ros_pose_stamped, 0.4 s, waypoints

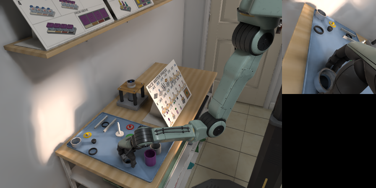R 457 380 33, 0 0 -100, 96 -29 0, 64, tips 20 15 149, 30 97 150, 8 98 150, -13 48 80. Base. Camera -70 902 877, 53 -66 -53, -80 -59 -6
pose: {position: {x: 0.4565, y: 0.3804, z: 0.0333}, orientation: {x: -0.804, y: -0.594, z: 0.002, w: 0.001}}
gripper: {position: 0.0640}
thumb: {thumb_x: 0.0198, thumb_y: 0.0146, thumb_z: 0.1486}
index: {index_x: 0.0305, index_y: 0.0974, index_z: 0.1499}
middle: {middle_x: 0.0078, middle_y: 0.0980, middle_z: 0.1497}
ring: {ring_x: -0.0134, ring_y: 0.0483, ring_z: 0.0800}
base: {forward: 0.0000, left: 0.0000, turn_left: 0.000}

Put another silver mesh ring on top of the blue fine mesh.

pose: {position: {x: 0.4564, y: 0.3804, z: 0.0340}, orientation: {x: -0.804, y: -0.594, z: 0.001, w: 0.001}}
gripper: {position: 0.0506}
thumb: {thumb_x: 0.0198, thumb_y: 0.0210, thumb_z: 0.1486}
index: {index_x: 0.0305, index_y: 0.0894, index_z: 0.1499}
middle: {middle_x: 0.0078, middle_y: 0.0899, middle_z: 0.1497}
ring: {ring_x: -0.0134, ring_y: 0.0490, ring_z: 0.0798}
base: {forward: -0.0001, left: 0.0000, turn_left: 0.000}
